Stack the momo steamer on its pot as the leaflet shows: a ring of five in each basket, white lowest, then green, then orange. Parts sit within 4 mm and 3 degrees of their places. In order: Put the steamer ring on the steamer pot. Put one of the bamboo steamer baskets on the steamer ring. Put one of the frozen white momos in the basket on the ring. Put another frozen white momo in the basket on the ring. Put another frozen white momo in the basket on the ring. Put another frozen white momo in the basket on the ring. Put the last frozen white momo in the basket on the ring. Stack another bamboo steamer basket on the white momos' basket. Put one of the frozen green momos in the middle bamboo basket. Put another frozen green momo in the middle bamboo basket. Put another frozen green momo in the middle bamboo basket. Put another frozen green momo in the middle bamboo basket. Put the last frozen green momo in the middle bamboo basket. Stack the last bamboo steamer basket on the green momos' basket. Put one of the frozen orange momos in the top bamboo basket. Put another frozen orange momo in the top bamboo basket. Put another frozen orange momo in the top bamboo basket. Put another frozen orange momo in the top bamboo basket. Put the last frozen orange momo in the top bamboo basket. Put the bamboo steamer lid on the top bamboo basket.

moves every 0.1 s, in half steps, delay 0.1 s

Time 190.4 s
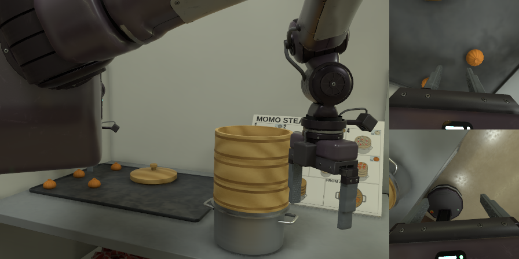C509 R551557395500600500538500407110e532467327 L401587572500600499500499400049e375489510

L424500566502498499500
L440502553
L457502538
L474500520
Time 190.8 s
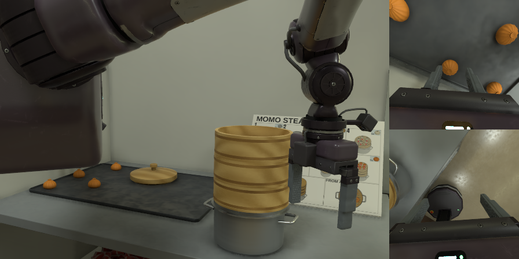C509 R551557395500600500538500407110e532467326 L388587585501600499501499400049e384489516

hold
hold
hold
hold
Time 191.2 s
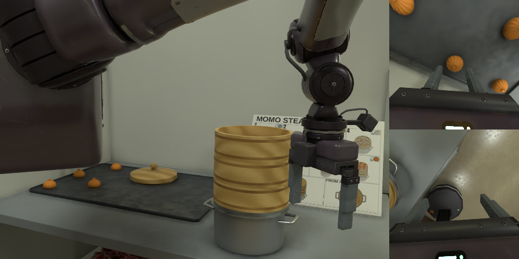C509 R551557395500600500538500407110e532467326 L387587586500600500501500400049e385490516

L500498496
L502498495
L502496495
hold
hold
